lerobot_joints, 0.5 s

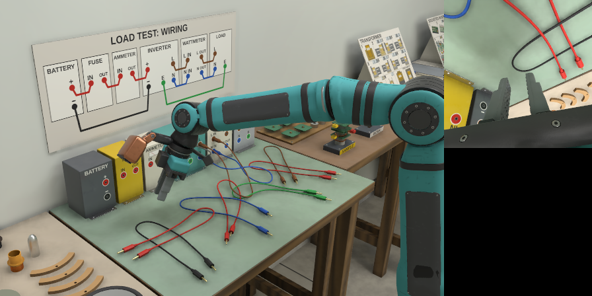R joints 0 4 103 20 57 -54, 752 63 92, 29 29 -91, -72 70 -1, 24. Camera 106 1005 742, 40 -82 -42, -90 -44 0
{"j1.pos": 0.1, "j2.pos": 3.8, "j3.pos": 102.6, "j4.pos": 20.0, "j5.pos": 57.3, "j6.pos": -54.3, "grip.pos": 22}

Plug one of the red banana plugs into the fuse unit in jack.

{"j1.pos": -10.2, "j2.pos": 7.9, "j3.pos": 101.3, "j4.pos": 23.6, "j5.pos": 57.8, "j6.pos": -63.8, "grip.pos": 22}
